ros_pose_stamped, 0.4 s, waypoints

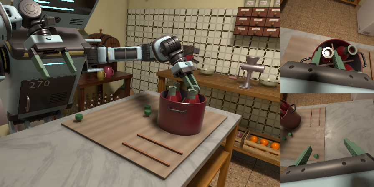R 472 -109 240, 54 20 -82, 34 -94 0, 105. L 693 356 165, 64 7 -77, 11 -99 0, 35. Base. Camera 1127 -397 393, -67 68 -30, 70 72 6
right_pose: {position: {x: 0.4719, y: -0.1085, z: 0.2405}, orientation: {x: -0.939, y: -0.166, z: -0.298, w: 0.052}}
right_gripper: {position: 0.1048}
left_pose: {position: {x: 0.6933, y: 0.3561, z: 0.1652}, orientation: {x: -0.938, y: -0.054, z: -0.342, w: 0.019}}
left_gripper: {position: 0.0347}
base: {forward: 0.0000, left: 0.0000, turn_left: 0.000}

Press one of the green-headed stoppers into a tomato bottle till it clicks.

right_pose: {position: {x: 0.4713, y: -0.1085, z: 0.2408}, orientation: {x: -0.939, y: -0.166, z: -0.298, w: 0.052}}
left_pose: {position: {x: 0.6921, y: 0.3557, z: 0.1678}, orientation: {x: -0.938, y: -0.054, z: -0.342, w: 0.018}}
left_gripper: {position: 0.0505}
